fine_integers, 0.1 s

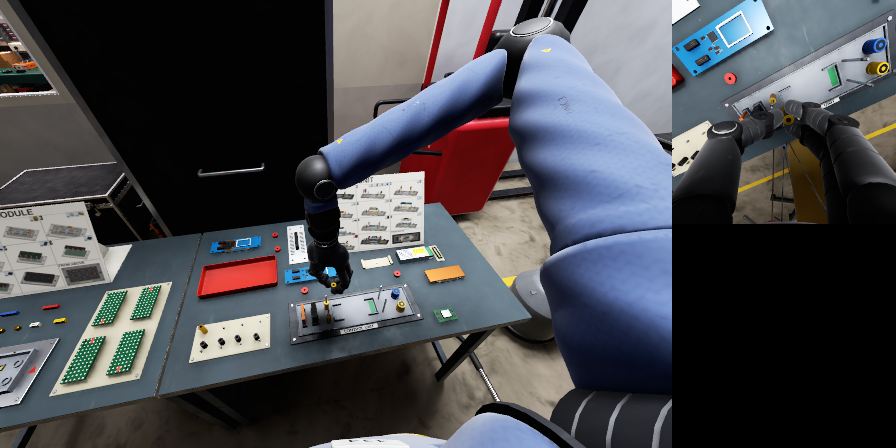R 542 -90 156, -3 -6 -100, -51 -86 6, 0, tips 0 -11 176, 15 10 178, -15 12 178. Base. Head -12 43. Camera 139 -22 780, 71 -14 -69, -20 -98 0
54167,-8983,15614,29674,-8182,-205,0,0,-1142,17623,1517,965,17758,-1517,1231,17788,0,0,0,-2015,7495

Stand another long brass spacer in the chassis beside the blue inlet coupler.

54104,-15418,17091,29569,-8170,-229,0,0,-679,17484,1517,707,17658,-1517,839,17628,4,3,2,-2035,7497
